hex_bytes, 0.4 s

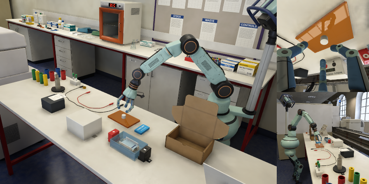R -56 712 1311, -34 94 -9, -21 -17 -96, 62, tips 0 -53 147, 28 16 147, -27 16 147. Base. Camera 1697, 2 41 91, 100 -5 0

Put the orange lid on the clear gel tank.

8957DD9A47F38178079E58008427F47EE7FF7F48057FF7F4800800800
